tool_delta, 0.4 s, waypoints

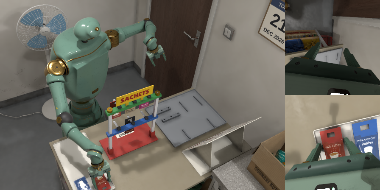R -123 1522 837, 18 93 -31, -86 0 -51, 75. L 207 1317 1680, 40 90 14, 85 -43 30, 77. Base. Camera 1543, 5 70 71, 100 -7 0

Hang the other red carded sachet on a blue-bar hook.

R500500500500500500494 L500500501500500500500 B500500501
